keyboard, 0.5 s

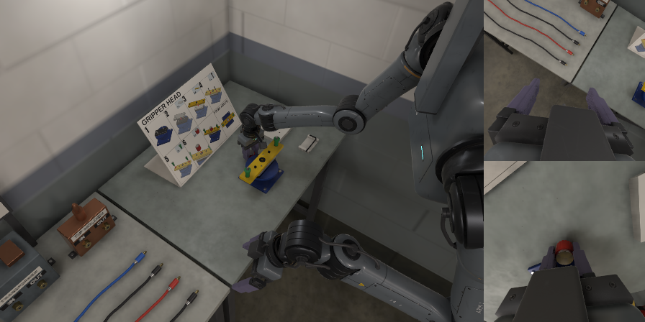R 34 1085 971, 0 100 -1, 77 0 63, 34. L 7 811 370, -55 82 13, 23 0 97, 94. Base. Camera 1116, 0 76 65, 100 0 0

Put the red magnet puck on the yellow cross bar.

R> r45 x10
